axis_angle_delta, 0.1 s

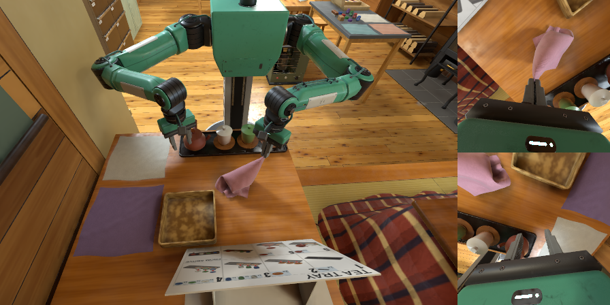R 585 -293 175, -1 0 -100, 47 -88 -1, 46. L 645 2 168, 6 -7 -100, -73 -68 0, 2. Base. Camera 1104 -180 725, -64 7 -76, 8 100 2

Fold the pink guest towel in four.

right position: -0.1 -0.3 0.0
left position: -0.1 1.9 -0.9; rotation: 0.36 0.76 -0.54 0.9; gripper: 0.4
base: 0.0 0.0 0.0
